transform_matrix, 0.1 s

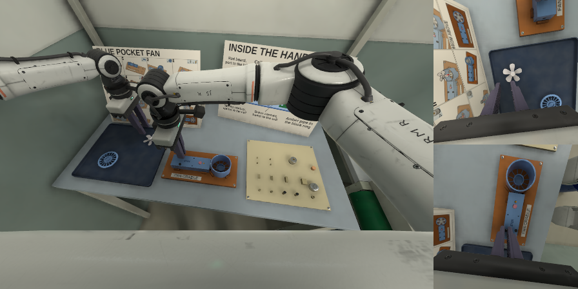R 412 126 56, 0 0 -100, -99 13 0, 7. L 543 304 43, 0 0 -100, -99 14 0, 28. Base. Head 0 55. Camera 142 0 497, 57 0 -82, 0 -100 0
right matrix: -0.133 -0.991 -0.005 0.412 -0.991 0.133 -0.002 0.126 0.002 0.005 -1.000 0.056; gripper: 0.007
left matrix: -0.137 -0.991 -0.002 0.543 -0.991 0.137 0.001 0.304 -0.001 0.002 -1.000 0.043; gripper: 0.028
base: 0.000 0.000 0.000
head: 0.000 0.960

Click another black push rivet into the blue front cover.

right matrix: -0.132 -0.991 -0.002 0.412 -0.991 0.132 -0.001 0.126 0.001 0.002 -1.000 0.052; gripper: 0.000
left matrix: -0.137 -0.991 -0.002 0.543 -0.991 0.137 0.000 0.304 0.001 0.002 -1.000 0.043
